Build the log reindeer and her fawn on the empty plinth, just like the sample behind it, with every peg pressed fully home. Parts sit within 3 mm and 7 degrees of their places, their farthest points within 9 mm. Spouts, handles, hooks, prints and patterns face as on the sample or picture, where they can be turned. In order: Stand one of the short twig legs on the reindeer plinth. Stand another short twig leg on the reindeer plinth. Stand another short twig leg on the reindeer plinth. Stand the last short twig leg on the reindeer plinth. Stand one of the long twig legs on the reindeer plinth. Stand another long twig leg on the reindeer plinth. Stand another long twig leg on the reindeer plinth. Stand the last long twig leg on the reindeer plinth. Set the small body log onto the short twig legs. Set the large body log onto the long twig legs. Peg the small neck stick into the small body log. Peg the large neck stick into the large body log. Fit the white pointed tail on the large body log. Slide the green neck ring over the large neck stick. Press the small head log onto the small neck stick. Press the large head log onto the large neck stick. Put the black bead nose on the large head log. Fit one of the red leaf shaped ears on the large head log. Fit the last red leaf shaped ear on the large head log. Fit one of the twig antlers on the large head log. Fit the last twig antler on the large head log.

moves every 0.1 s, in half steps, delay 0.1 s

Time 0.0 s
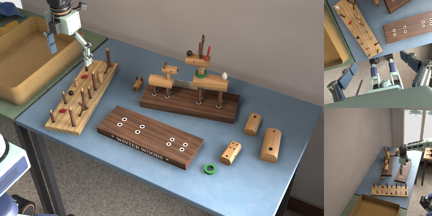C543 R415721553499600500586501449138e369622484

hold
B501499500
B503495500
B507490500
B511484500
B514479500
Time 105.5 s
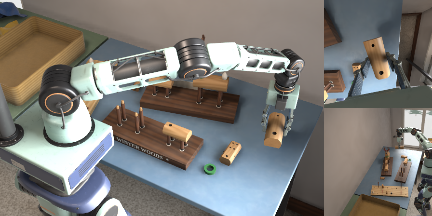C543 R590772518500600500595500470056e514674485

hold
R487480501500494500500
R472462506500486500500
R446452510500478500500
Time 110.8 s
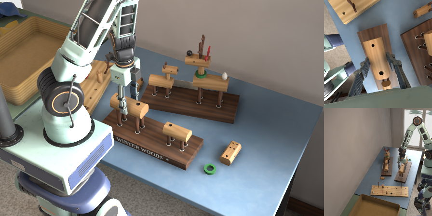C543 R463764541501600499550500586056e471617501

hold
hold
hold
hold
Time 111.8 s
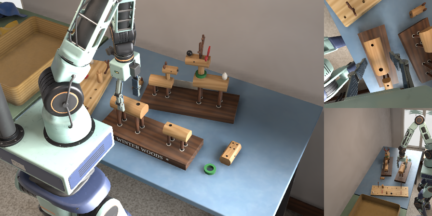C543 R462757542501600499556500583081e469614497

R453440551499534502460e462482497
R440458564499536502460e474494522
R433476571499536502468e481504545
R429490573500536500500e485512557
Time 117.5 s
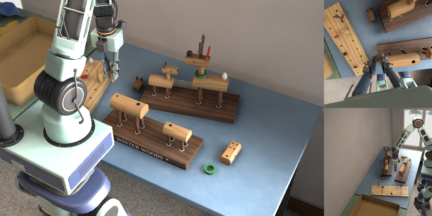C543 R449747563500600500592500461016e451610508

R581490429498506499500
R581494429498506499500
R581496429498506499500e515494455
R581500429498506499500e519496460
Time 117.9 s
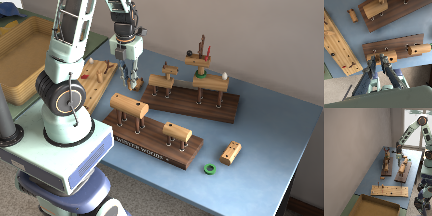C543 R466745548500600500590500457016e452607496

R581506429498506499500e519500467
R580512430e522504474
R579518429498504499500
R574530433498506499500
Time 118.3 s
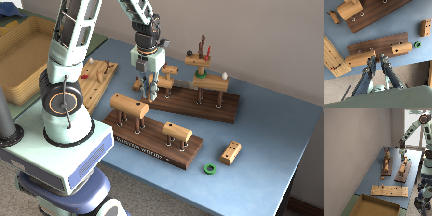C543 R484746533500600499589500454016e457607488

R566542442
R545548460499504497500
R525544480
R509526494
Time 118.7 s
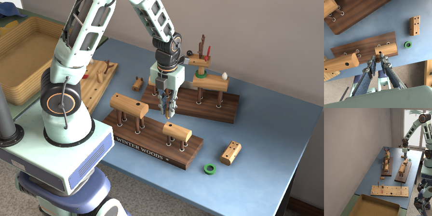C543 R498755521499600499587500450016e468611486

R502508501500500500500
hold
hold
R500506500
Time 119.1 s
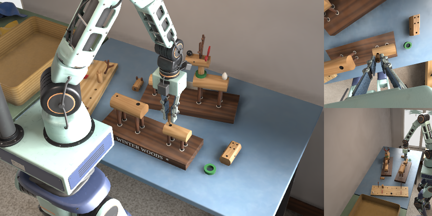C543 R499758520500600499587500450016e470613487

R500512500
R500514500
R499510502
R499510502
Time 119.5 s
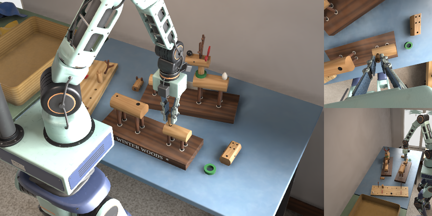C543 R499760520500600499587500450016e472614488

R500510500
hold
hold
hold
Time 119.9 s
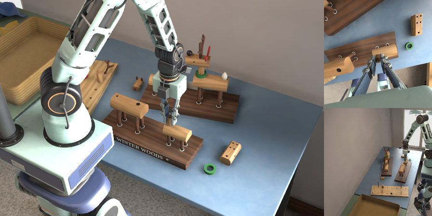C543 R499762520500600499587500450016e473615489

R500508500
R500514500
R498516499
R498518499
R498518499
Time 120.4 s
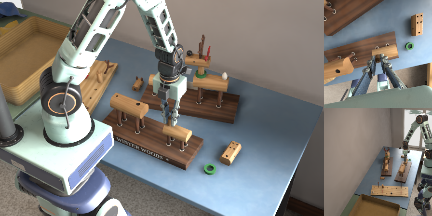C543 R499763520500600499587499450016e474615490

R498518499
hold
hold
hold
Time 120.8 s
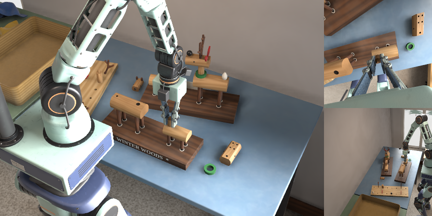C543 R499764520500600499587499450017e475616490

R498506499
R498500499499500502519
hold
hold
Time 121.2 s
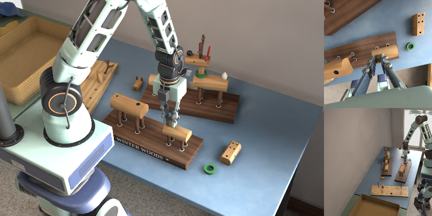C543 R499764520500600499587500450021e475616490

hold
hold
hold
R500478500
R499456502
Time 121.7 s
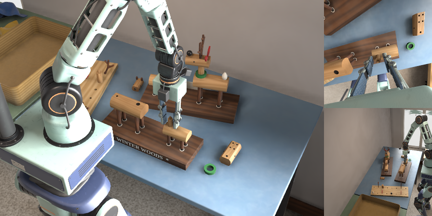C543 R499764520500600499587500450036e475616490

R490442512
R480442528500500500506
R463452550
R448466566
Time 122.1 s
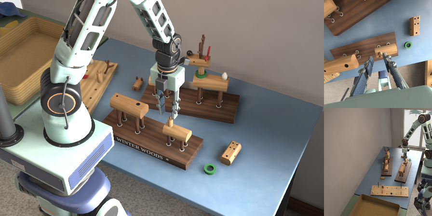C543 R497753523500600499587500450036e466610486

R440478578
R436488580
R435496582e493506536
R435502582e501510539
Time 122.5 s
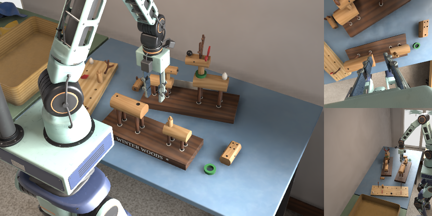C543 R484747539500600499587499450042e459608493

R438506582
R438508579
R436512580
R436512580502502501500
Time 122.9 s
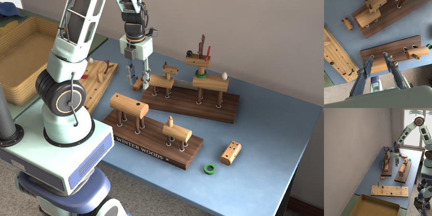C543 R470748556500600498587499450042e458611503

R436514580
R438516579
R438520579
R439520577
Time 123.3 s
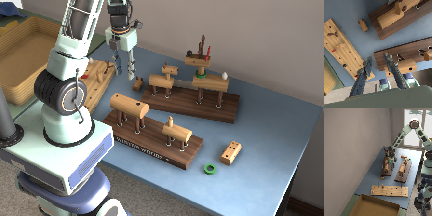C543 R456751574500600498586499449042e456616516

R439522577
R439524580e486542562
R440526578
R438528579
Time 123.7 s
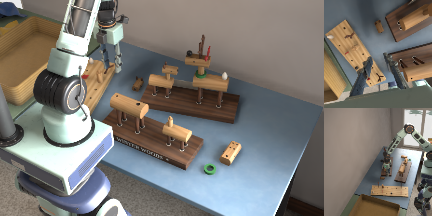C543 R443756590500600498586499449042e452625530

R440532575
R447536568
R460536551
R474532533
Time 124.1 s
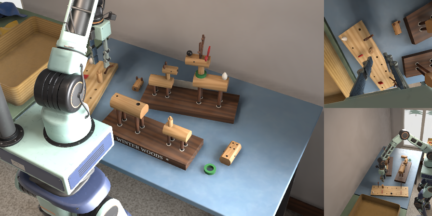C543 R430763607500600498586499449042e446636544

R488518516
hold
hold
hold
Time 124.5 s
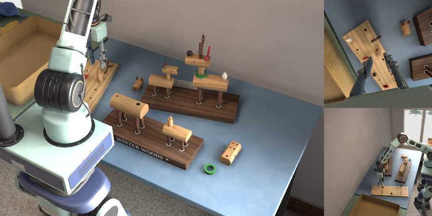C543 R426768611500600499586499449042e444641548

R502522501
R502544501
R500562500
R500566500
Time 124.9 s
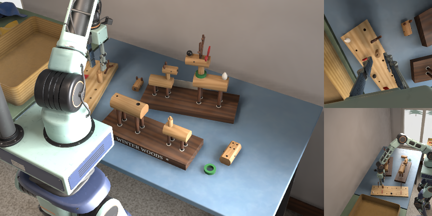C543 R426772611500600499586500449042e444644549

R500556500
R500534500e505522510
R500516500
hold
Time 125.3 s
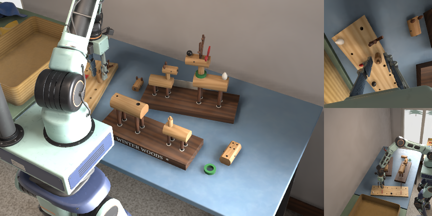C543 R426783611500600499586499449042e444651554

R500500500
R500500500502500501460
R500500500500500500460
R500500500500500500461
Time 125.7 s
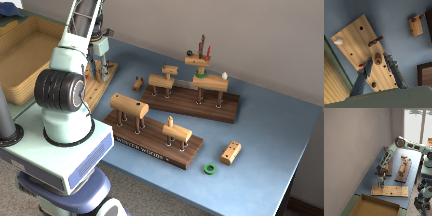C543 R426784611500600499586500449039e444651554

R500500500
hold
hold
hold
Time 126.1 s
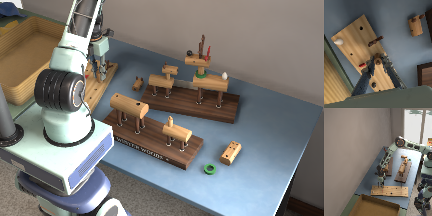C543 R426784611500600499586500449022e444651554

hold
R500476500
R502450497
R510426485
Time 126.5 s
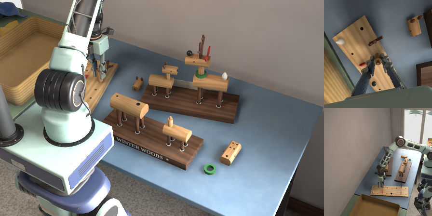C543 R426781611500600500586500449022e444650553

R519418467
R529418447
R540428431
R545440422
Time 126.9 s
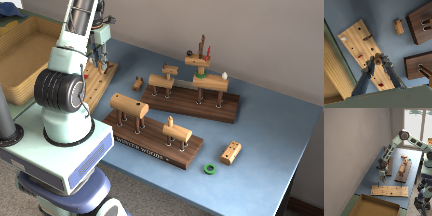C543 R431764603500600500586500449022e447635543

R550448418
R550454415
R551458414
R552462412e515456422
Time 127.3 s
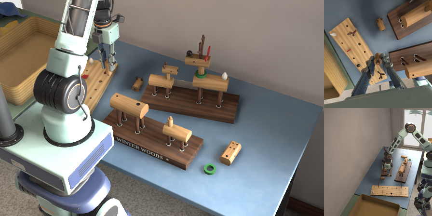C543 R442752585500600500586500449022e451621527

R553466410
R555470407
R554474409497498501500
R556478410
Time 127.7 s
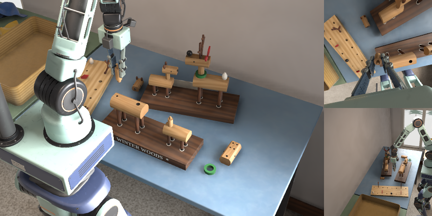C543 R454745565499600500586501449022e452611509

R557482408
R556488405
R552496412
R539508432
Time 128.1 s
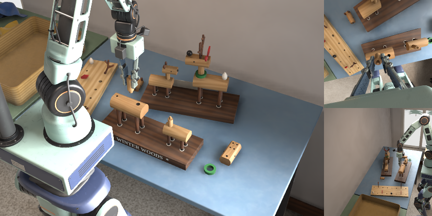C543 R466742545499600500587501450022e449605494

R526516455
R514512478
hold
R500500500498500499500
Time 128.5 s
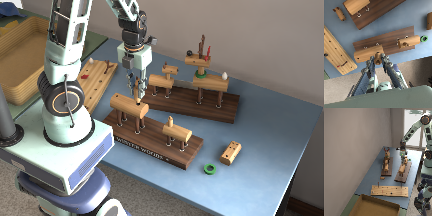C543 R471744536499600499587501450022e449604490

R499500502
hold
R500502500
R502506501
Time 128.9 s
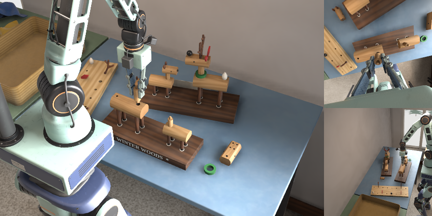C543 R471744537499600499587500450022e449604490

R502512501
R502514501
R500512500
R500510500
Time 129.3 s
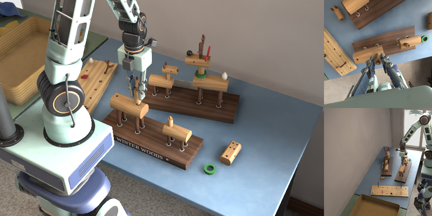C543 R471747537499600499587500450022e451605491

R500510500
hold
hold
R498510499
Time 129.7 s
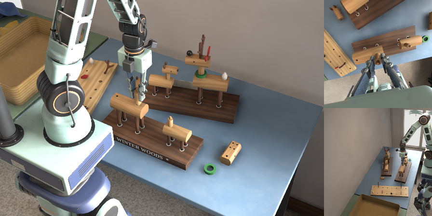C543 R471748537499600499587500450022e452606492

R497518501
R500520500
R500520500
R500524500
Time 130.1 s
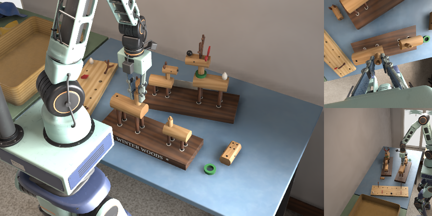C543 R471750537500600499587500450022e453606494

R500518500
R500516500
hold
hold
R500506500
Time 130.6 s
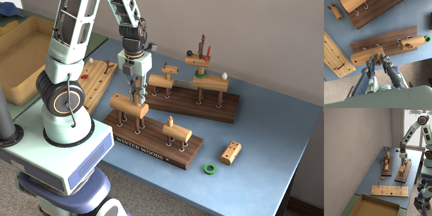C543 R471751537500600499587500450022e455607495

R500500500500500500519
hold
hold
hold
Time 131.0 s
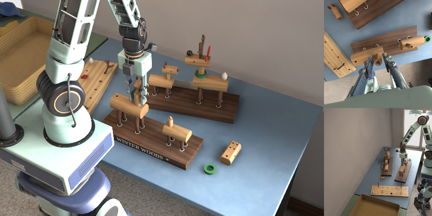C543 R471751537500600499587500450041e454607494

hold
hold
R500476500
R500450500
R498434503
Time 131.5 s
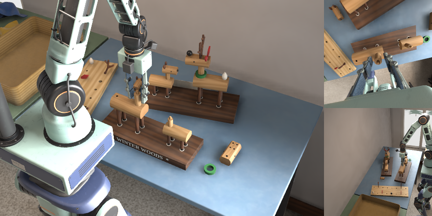C543 R471748537500600499587500450042e453606493

R494430513500500500496
R481444538
R466462564
R455486585
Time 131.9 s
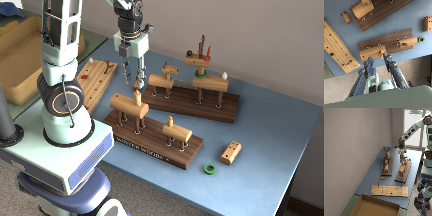C543 R468734542500600499587500450038e442602487

R451502592
R448512595e545524560
R448518595
R451524592
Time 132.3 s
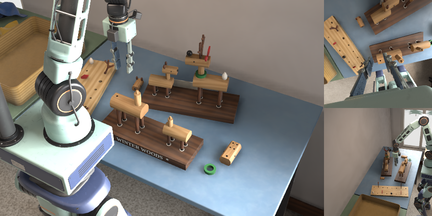C543 R457735562500600498587499450038e448606497

R448528595
R449530594
R452532590
R452534590
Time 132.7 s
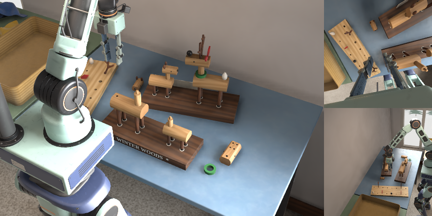C543 R446741582500600498587499450038e453614514

R454536590
R453538591503502502500
R453540588e490560572
R454542587503500499500e483566570
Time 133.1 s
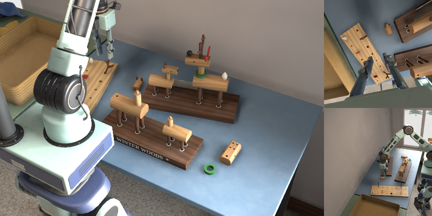C543 R435749602499600498586500450038e451625532

R455544588e477570569
R455546588
R457548586
R457552582
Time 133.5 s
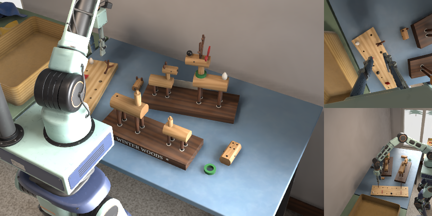C543 R425758621500600498587499450038e446642548

R458554580
R462560578
R464564572
R475560550
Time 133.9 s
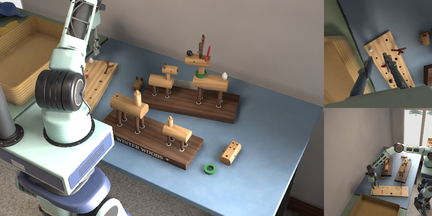C543 R416771638500600498587499450038e436663560

R488546530
R497524515
R500508504503502499500
hold
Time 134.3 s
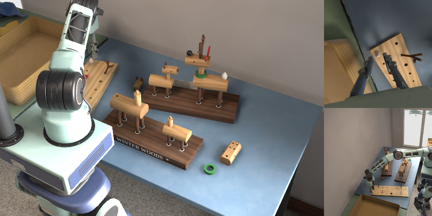C543 R413779643500600499587500450038e430679564

hold
hold
hold
R499522502
R499540502502498501500
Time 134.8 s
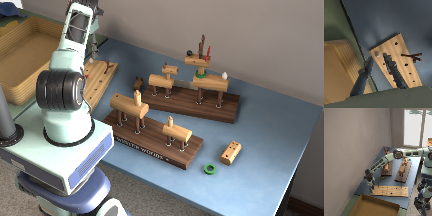C543 R413779643500600499586500449038e430678564

R499544502
R502532501500500500500
R500518500
R500506500
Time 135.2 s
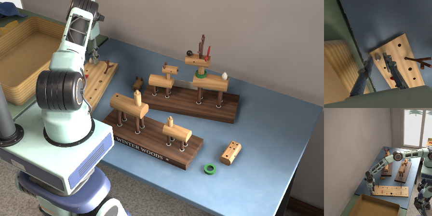C543 R413787644499600500587500450038e429684564

hold
R501500498500500500462
hold
hold
